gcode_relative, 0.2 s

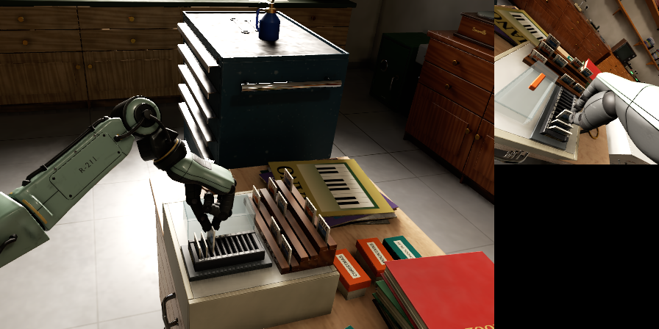R 497 280 219, 5 -14 -99, 100 -1 5, 0, tips 19 46 149, 22 63 151, 8 53 76, -13 51 67. Base. Camera 416 -412 771, 17 84 -51, 98 -16 7

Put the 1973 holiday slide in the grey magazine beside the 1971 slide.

G91 G1 X0.0 Y1.4 Z-4.2
